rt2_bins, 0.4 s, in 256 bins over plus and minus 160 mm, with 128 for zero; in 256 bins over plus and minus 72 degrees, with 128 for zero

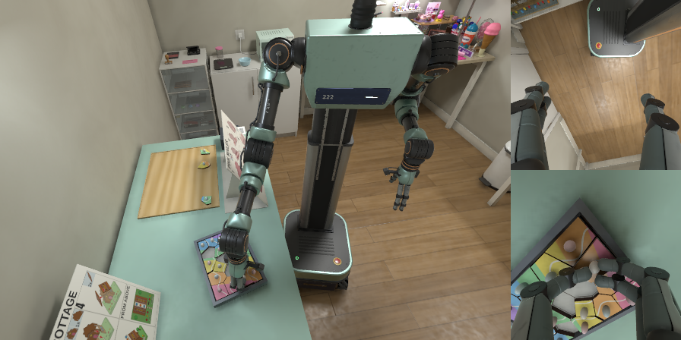R 556 -337 33, 0 0 -100, 99 -13 0, 5, tips 0 -14 130, 12 11 131, -12 6 129. L 173 243 85, 0 -3 -100, -100 7 0, 126, tips 0 75 145, 12 -74 147, -12 -74 147. Base. Camera 946 -197 930, -71 -12 -69, -12 99 -5

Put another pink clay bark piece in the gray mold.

0 128 127 127 128 128 128 255 128 128 128 128 128 128 128 128 128 128 128 128 128 128 128 0 128 128 128 128 128 128 128 128 128 128 128 128
